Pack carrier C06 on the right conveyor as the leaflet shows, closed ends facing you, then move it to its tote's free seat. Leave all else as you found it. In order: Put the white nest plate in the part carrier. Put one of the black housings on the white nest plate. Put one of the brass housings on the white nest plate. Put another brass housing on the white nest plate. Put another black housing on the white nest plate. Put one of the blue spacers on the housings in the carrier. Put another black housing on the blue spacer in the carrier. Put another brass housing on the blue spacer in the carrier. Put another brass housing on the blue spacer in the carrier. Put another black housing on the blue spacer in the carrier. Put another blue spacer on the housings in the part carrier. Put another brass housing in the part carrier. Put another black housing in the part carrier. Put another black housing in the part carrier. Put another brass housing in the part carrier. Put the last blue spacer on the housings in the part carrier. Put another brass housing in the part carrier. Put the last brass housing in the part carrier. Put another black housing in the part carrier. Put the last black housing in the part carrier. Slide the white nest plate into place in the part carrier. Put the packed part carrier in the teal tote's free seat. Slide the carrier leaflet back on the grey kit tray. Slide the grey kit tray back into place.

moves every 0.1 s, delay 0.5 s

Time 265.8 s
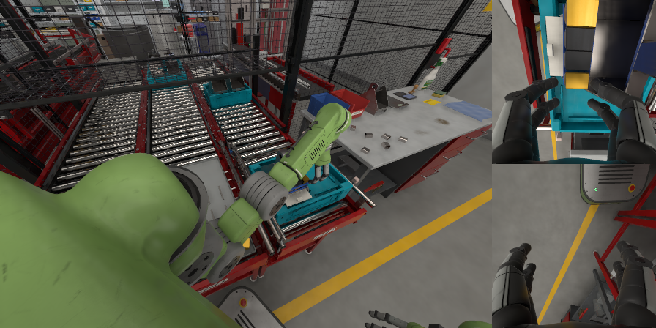C546 R607671245500600500427500568126t518426647i518574647m482574647r482426647e544636211 L563626365500600501462499593048t518532646i518468646m482469646r482531646e510588314 E543546

hold
hold
L499499499
hold
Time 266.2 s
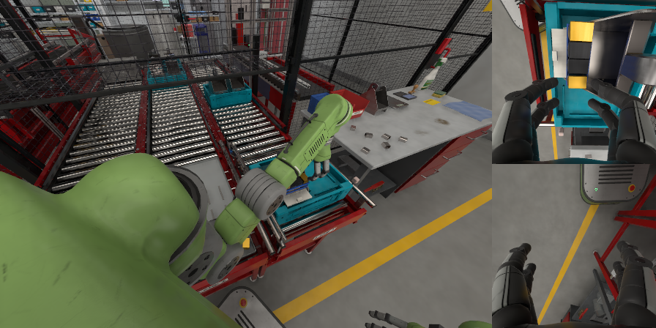C545 R607671245500600500427500568126t518426647i518574647m482574647r482426647e544636211 L560619363500600502462499592048t518532646i518468646m482468646r482532646e508584312 E543546

hold
hold
L501492508501500499500t500495500i500505500m500505500r500495500
L502484519t500489500i500511500m500511500r500489500
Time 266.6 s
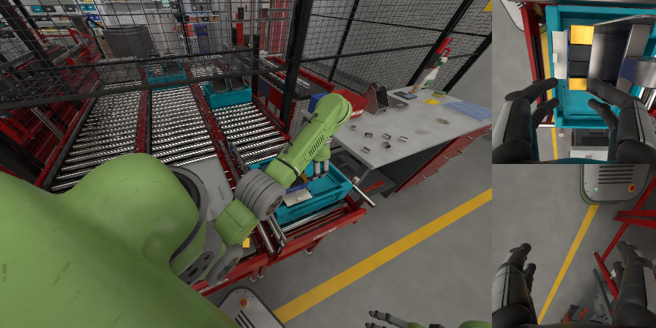C546 R607671245500600500427500568126t518426647i518574647m482574647r482426647e544636211 L560619362500600501462499592048t518532646i518468646m482468646r482532646e507584312 E543546

L505482534502500497500t500488500i500512500m500512500r500488500
L507483546503500496500t500488500i500512500m500512500r500488500
L508485554503500495500t500499500i500503500m500503500r500498500
L506486557504500495500t500496499i500507498m500507498r500493498
L498488558505500495500t500497500i500504500m500503500r500497500
L488490555505499495500t500497499i500504499m500504499r500496499
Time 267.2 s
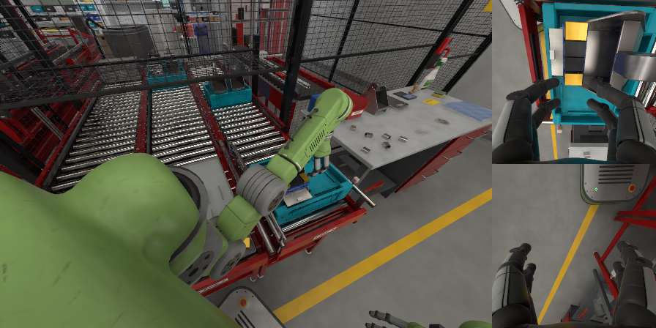C545 R607671245500600500427500568126t518426647i518574647m482574647r482426647e544636211 L560615367500600502462499593040t518528646i518472647m482472646r482528646e509581315 E543546

L472493548504499495500t500496499i500505499m500505499r500495499
R499499499 L457496541503499495500t500501501i500499501m500499501r500501501
L448500532503499496500t500498500i500503499m500503499r500497499
L443502525t500501501i500499501m500499501r500501501
